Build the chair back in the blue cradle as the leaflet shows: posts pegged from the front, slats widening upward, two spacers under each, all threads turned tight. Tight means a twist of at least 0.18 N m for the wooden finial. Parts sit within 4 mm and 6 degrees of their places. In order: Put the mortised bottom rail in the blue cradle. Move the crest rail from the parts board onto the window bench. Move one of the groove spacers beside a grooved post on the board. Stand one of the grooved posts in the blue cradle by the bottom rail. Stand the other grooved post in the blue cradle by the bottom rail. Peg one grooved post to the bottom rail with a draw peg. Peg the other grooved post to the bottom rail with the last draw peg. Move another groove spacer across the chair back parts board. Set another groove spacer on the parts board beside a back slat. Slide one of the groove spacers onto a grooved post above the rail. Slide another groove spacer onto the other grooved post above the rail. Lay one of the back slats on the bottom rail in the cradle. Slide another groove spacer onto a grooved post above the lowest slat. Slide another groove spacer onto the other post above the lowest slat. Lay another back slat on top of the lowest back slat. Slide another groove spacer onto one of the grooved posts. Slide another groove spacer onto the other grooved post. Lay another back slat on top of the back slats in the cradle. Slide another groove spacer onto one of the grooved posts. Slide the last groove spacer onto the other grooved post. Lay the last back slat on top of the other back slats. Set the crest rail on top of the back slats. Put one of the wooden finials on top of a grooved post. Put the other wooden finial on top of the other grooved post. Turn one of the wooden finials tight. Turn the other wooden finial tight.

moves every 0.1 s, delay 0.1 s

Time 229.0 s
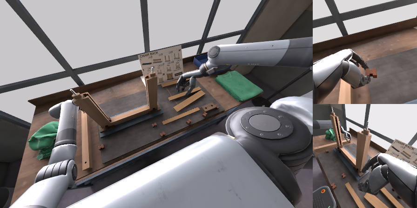C555 R537609345480590460420508560018t517523623i526570625m506544575r487541566e610524287 L380664351540591512551489414006t516469623i525438624m506455563r487458557e417608248 E476555

L506452496
L507448496
L508447495
L508446496
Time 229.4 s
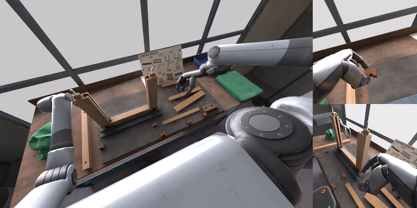C555 R537609345480590460420508560018t517523623i526570625m506544575r487541566e610524287 L383645350540591513551490415006t516469623i525438624m506455563r487458557e417610244 E476555

L509446496
L509445496498500500500
L510445496
L511446496497500500500
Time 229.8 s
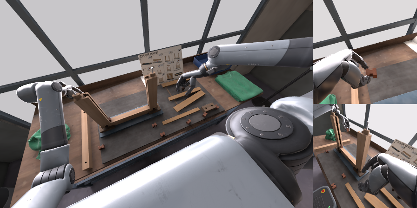C555 R537609345480590460420508560018t517523623i526570625m506544575r487541566e610524287 L386622348540591512551489415006t516469623i525438624m506455563r487458557e416608245 E476555

L512447496497500501500t505482494r500499499
L513446496496499501500
L514446495496499501500
L516447495495499501500
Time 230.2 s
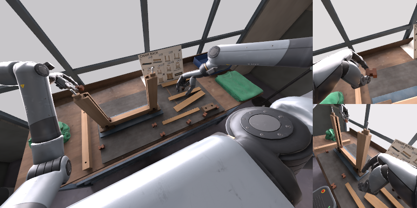C555 R537609345480590460420508560018t517523623i526570625m506544575r487541566e610524287 L391599346538592509553486416006t516469623i525438624m506455563r486457557e413603252 E476555

L518448496495499501500
L521449496495499501500
L525450496495499502500e482467517
L529453497494499502500e457455501
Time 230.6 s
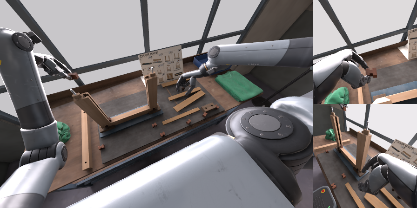C555 R537609345480590460420508560018t517523623i526570625m506544575r487541566e610524287 L399577344537593504555482418006t516469623i525437624m506455563r486457556e411593262 E476555

L532458497493498502500e450443495
L536465496492497502500e462441497
L542473499492497501500e479445504
L549483503493497501500e492453509
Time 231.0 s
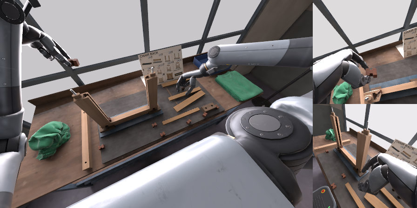C555 R537609345480590460420508560018t517523623i526570625m506544575r487541566e611524287 L413559342532594495558476422006t516469623i525437624m506455563r486457556e395571262 E476555

L553493506493498502500e501458513
L553503507493498502500e507462515
L551511508494498501500e511469515
L549517509496498500500e512473514
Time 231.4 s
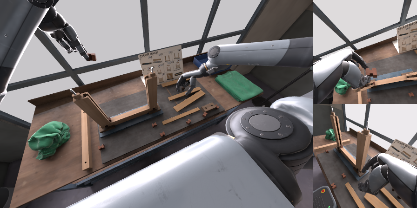C555 R537609345480590460420508560018t517523623i526570625m506544575r487541566e610523286 L434555343529595486562470427006t516469623i525437624m506455563r486457556e394552267 E476555

L548522510498499500500e513475512
L547525511e515476512
L546528512e519490515
L545529513500500499500e524502518
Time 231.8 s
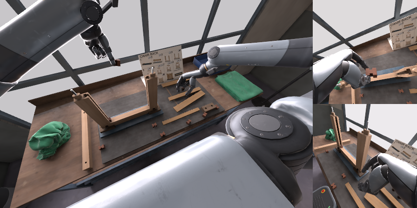C555 R537610345480590460420508560018t517523623i526570625m506544575r487541566e610524287 L455564348528594483564468430006t516469623i525437624m506455563r486457556e400541273 E476555

L543530513
L540531513
L536527511t505483495i498518493
L527520508
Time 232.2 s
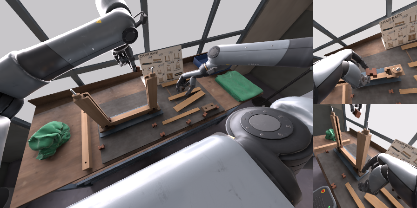C555 R537610345480590460420508560018t517523623i526570625m506544575r487541566e610524286 L473576353529594482563467430006t516469623i525437624m506455563r486457556e411543281 E476555

L517513505
L507505502
hold
hold
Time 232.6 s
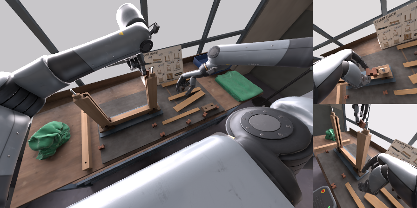C555 R537610345480590460420508560018t517523623i526570625m506544575r487541566e610524286 L482583356529594482563467430007t517469623i525438624m506455563r486457556e418546284 E476555

hold
L500500500
hold
hold
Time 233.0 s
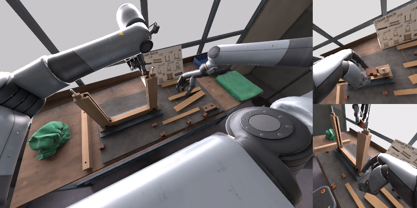C555 R537609345480590460420508560018t517523623i526570625m506544575r487541566e610524287 L482583356529594483563467430007t517469623i525438624m506455563r486457556e418546284 E476555

L499500500
hold
hold
L501505500501499500500
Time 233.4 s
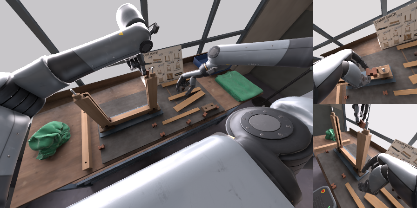C555 R537609345480590460420508560018t517523623i526570625m506544575r487541566e610524287 L481583356529594483563467430007t517469623i525438624m506455563r486457556e418546284 E476555

L501509499502498500500
L501510499
L500507500
L502504502
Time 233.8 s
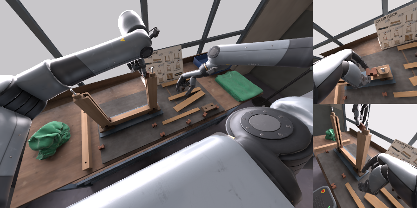C555 R537610345480590460420508560018t517523623i526570625m506544575r487541566e610524287 L482586356530594485565469430007t517469623i525438624m506455563r486457556e417548284 E476555

L504502503501500500500
L502501503504500499500
L499502503507500498500
L498502500509500498500
